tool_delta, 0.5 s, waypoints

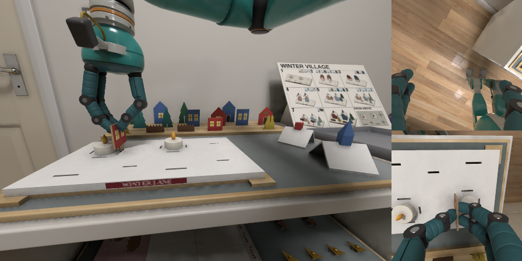R -143 47 238, -9 100 -2, -99 -9 -14, 0, tips 0 -7 144, 12 7 146, -12 7 146. L -438 -84 8, 0 100 -1, 82 0 57, 126, tips 0 75 145, 12 -74 147, -12 -74 147. Base. Head -34 14. Camera 127, 0 25 97, 100 0 0

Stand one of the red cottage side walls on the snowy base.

R499499511500500500500t500526484i500479489m500478488 L500500500 B500500500
